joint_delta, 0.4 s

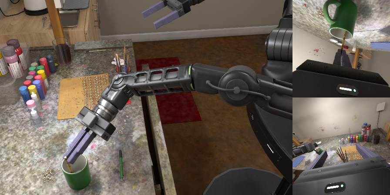R joints -44 -51 -68 122 -9 25 -60, 484 -442 336, 90 27 -34, 26 -96 -6, 110. L joints -38 91 -39 34 -46 62 102, 779 45 155, 64 62 -45, -71 71 -3, 6. Torso joints 531. Camera 612 540 783, -8 -76 -65, -99 11 -1

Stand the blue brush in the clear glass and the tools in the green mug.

L497501498507498496508524
